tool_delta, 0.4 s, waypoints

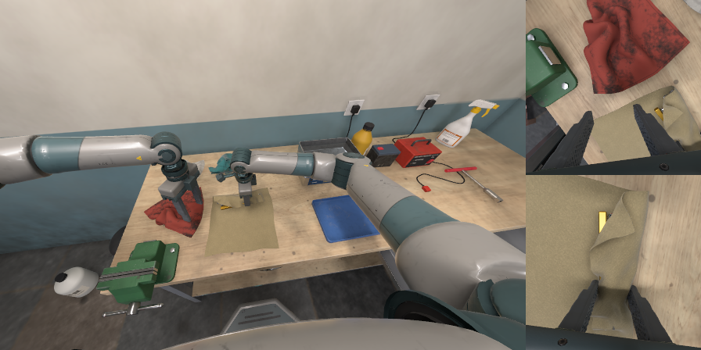R -71 661 449, -1 99 10, -13 -10 99, 49. L -250 555 328, 1 99 -12, 27 11 96, 68. Base. Head -8 48. Camera 1579, 0 75 66, 100 0 0

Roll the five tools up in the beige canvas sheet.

R500500493482501499495 L530547488515494471495 B500500500
